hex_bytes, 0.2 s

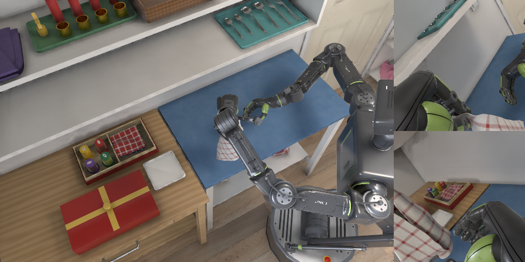R 197 1192 820, -52 44 -73, -81 0 58, 35, tips 15 22 124, 21 72 125, 4 72 125, -12 72 122, -28 74 109. L 97 1016 738, 3 96 27, -12 27 -96, 0, tips 15 -37 126, 23 -49 125, 4 -48 126, -12 -47 122, -28 -49 109. Base. Camera 2206, -3 84 54, 100 4 0

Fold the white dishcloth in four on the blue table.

82A81488C800800800BA080081A8008007E68008007E68008007E68008007DA800800800800800800800FFF800800800800800800800800800800800800800800800800800800
